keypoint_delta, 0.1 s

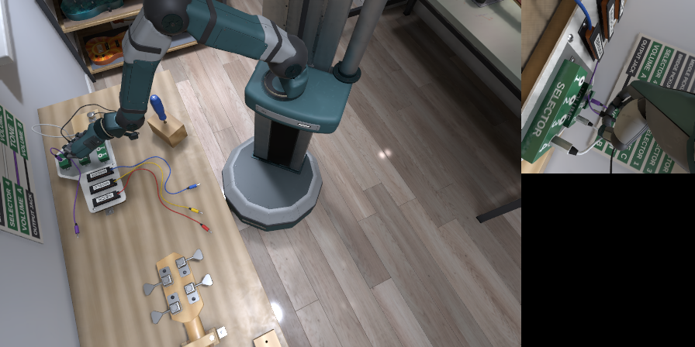R -565 813 477, -85 39 35, -38 -2 -92, 0, tips 18 36 106, 19 55 108, 6 45 62. Base. Camera 1712, 3 90 43, 100 -3 0

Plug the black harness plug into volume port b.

R501507498499500500499500500t502512493i503487492m500500500 B500500500
